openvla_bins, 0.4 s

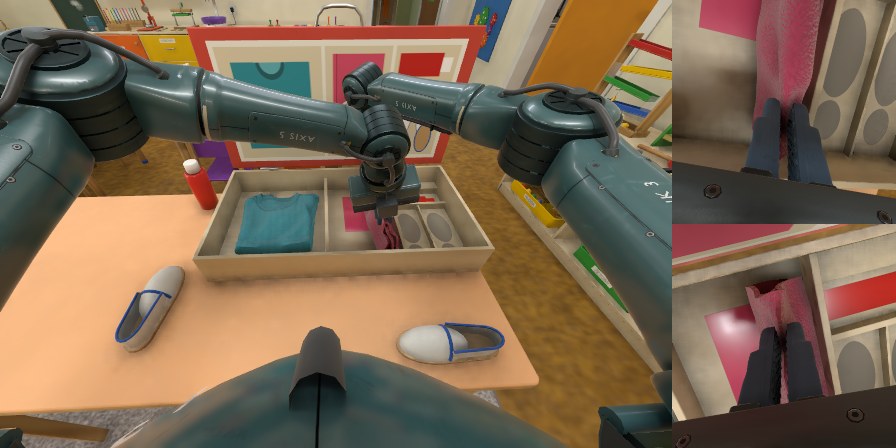R 88 -135 612, 18 56 81, 98 -16 -11, 7. L 97 -13 493, 18 47 86, 98 -16 -12, 8. Base. Head -3 45. Camera 445, 0 -71 -71

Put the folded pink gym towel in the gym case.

113 138 136 130 133 123 9 114 138 136 128 131 124 10 128 128 128 128 128
